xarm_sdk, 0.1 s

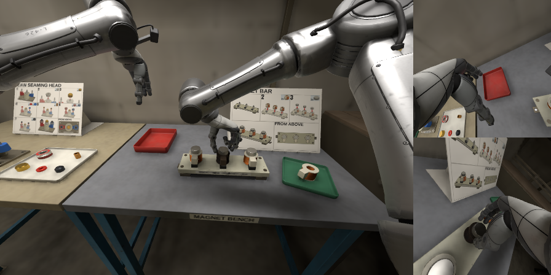R 579 -173 97, 0 0 -100, 8 -100 0, 46, tips 13 19 134, 26 82 135, 7 82 136, -11 44 71. L 677 86 279, 0 0 -100, -100 0 0, 104, tips 9 10 133, 25 -112 135, 6 -113 135, -11 -113 131. Camera 145 -18 394, 86 -18 -48, -20 -98 0
right.set_servo_cartesian([578.9, -173.1, 97.4, -179.9, 0.1, 4.7])
right.set_gripper_position(380)
right.move_thumb(13.5, 19.3, 133.7)
right.move_index(25.8, 81.5, 135.4)
right.move_middle(6.9, 82.1, 135.6)
right.move_ring(-10.7, 43.5, 70.9)
left.set_servo_cartesian([677.2, 86.1, 278.7, 179.9, 0.1, -90.0])
left.set_gripper_position(850)
left.move_thumb(8.8, 9.9, 133.1)
left.move_index(24.9, -112.5, 134.8)
left.move_middle(6.5, -112.6, 135.3)
left.move_ring(-11.3, -113.2, 131.3)

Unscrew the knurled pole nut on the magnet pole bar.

right.set_servo_cartesian([579.0, -173.2, 96.0, -180.0, 0.1, 4.7])
right.set_gripper_position(326)
right.move_thumb(14.0, 22.8, 134.7)
right.move_index(25.8, 77.5, 135.4)
right.move_middle(6.9, 77.1, 135.6)
right.move_ring(-10.7, 43.7, 71.1)
left.set_servo_cartesian([677.5, 86.1, 278.4, 179.9, 0.0, -90.0])
